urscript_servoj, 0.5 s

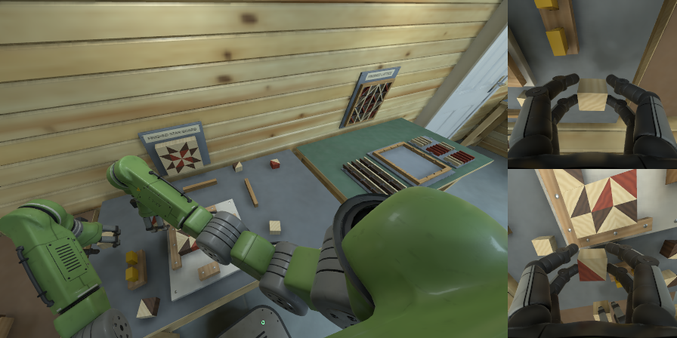R joints -31 29 51 33 121 146 -7, 551 91 135, 0 0 -100, -94 34 1, 39, tips 18 -28 146, 18 27 147, -18 28 147, -18 -28 147. L joints 12 4 55 64 126 145 15, 575 286 115, 21 -3 -98, 13 99 0, 39, tips 18 27 146, 18 -27 146, -18 -28 147, -18 28 147. Torso joints 704. Base. Camera 106 -39 715, 62 -36 -70, -50 -86 0
servoj([-0.5485, 0.5001, 0.8836, 0.5714, 2.1182, 2.5555, -0.1291]) # right
rq_move(176) # right
set_thumb([0.018, -0.028, 0.146]) # right
set_index([0.018, 0.027, 0.147]) # right
set_middle([-0.018, 0.028, 0.147]) # right
set_ring([-0.018, -0.028, 0.147]) # right
servoj([0.2085, 0.0656, 0.9630, 1.1179, 2.2045, 2.5312, 0.2532]) # left
rq_move(177) # left
set_thumb([0.018, 0.027, 0.146]) # left
set_index([0.018, -0.027, 0.146]) # left
set_middle([-0.018, -0.028, 0.147]) # left
set_ring([-0.018, 0.028, 0.147]) # left
set_torso([0.704])
set_base([0.000, 0.000, 0.0000])

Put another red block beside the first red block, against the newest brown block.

set_middle([-0.018, 0.013, 0.143]) # right
set_ring([-0.018, -0.013, 0.143]) # right
servoj([0.2094, 0.0654, 0.9631, 1.1182, 2.2051, 2.5311, 0.2527]) # left
rq_move(176) # left
set_thumb([0.018, 0.028, 0.146]) # left
set_middle([-0.018, -0.013, 0.143]) # left
set_ring([-0.018, 0.013, 0.143]) # left
set_base([-0.006, -0.021, 0.0204])
